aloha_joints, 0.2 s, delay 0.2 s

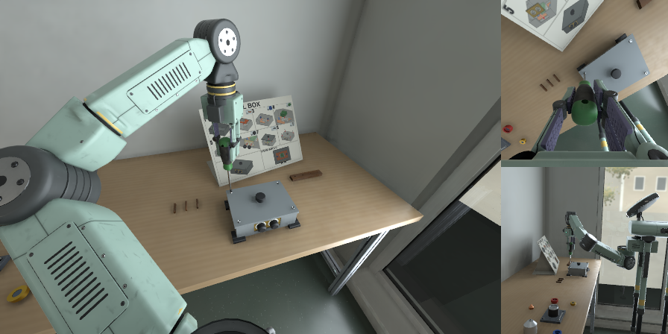R joints -44 113 63 95 62 113 -27, 658 -73 231, 0 0 -100, -58 -82 0, 30. Torso joints 597. Base. Head -16 37. Camera 239 -23 491, 77 -21 -61, -27 -96 0
[-0.764, 1.974, 1.093, 1.662, 1.088, 1.969, -0.478, 0.25, 0.597, 0.000, 0.000, 0.000, -0.272, 0.652]

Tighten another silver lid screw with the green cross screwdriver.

[-0.758, 1.965, 1.091, 1.669, 1.096, 1.970, 0.486, 0.00, 0.597, 0.000, 0.000, 0.000, -0.271, 0.652]
